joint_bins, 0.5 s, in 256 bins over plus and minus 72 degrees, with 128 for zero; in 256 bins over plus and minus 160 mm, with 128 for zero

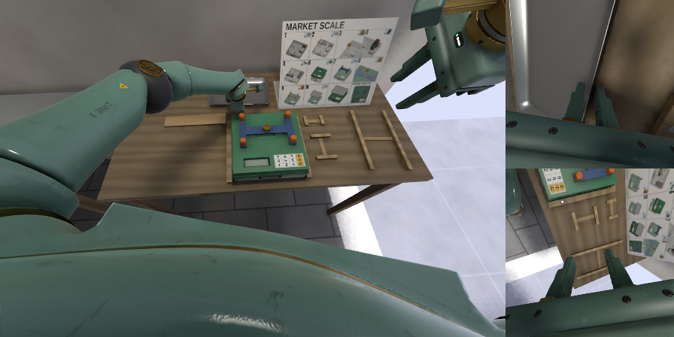R joints 128 54 -101 125 -116 100 -65, 436 -209 354, 34 3 -94, 91 26 34, 44. L joints 84 9 -123 42 -117 46 -36, 692 180 20, 50 11 -86, -84 -18 -51, 16. Torso joints 349. Base. Camera 124 12 565, 44 8 -90, 19 -98 0

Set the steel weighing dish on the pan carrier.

128 128 128 128 128 128 128 102 126 126 129 123 130 127 124 0 128 128 128 128
